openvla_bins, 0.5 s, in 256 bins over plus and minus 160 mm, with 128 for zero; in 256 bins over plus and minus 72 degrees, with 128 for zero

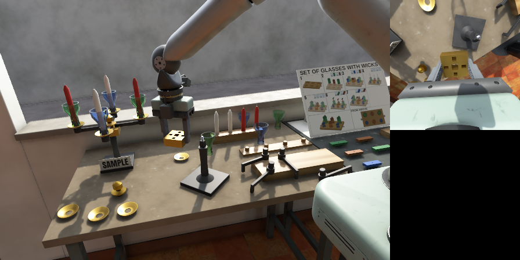R -54 22 733, 9 90 42, 92 8 -38, 57. Base. Camera 488, -7 -91 -40

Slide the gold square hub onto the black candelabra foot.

182 111 142 128 147 139 110 128 128 128
